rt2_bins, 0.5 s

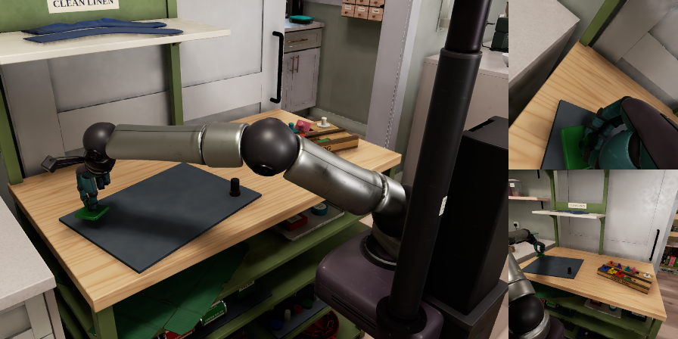R 605 454 70, 3 0 -100, 99 -11 3, 4, tips 17 38 123, 24 62 126, 6 53 123, -10 40 59, -21 40 54. Base. Camera -322 758 625, 67 -59 -45, -66 -75 2

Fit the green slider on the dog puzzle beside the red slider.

0 124 40 148 128 128 147 255 127 119 132 128 132 130 128 131 130 127 129 127 128 128 127 128 128 128
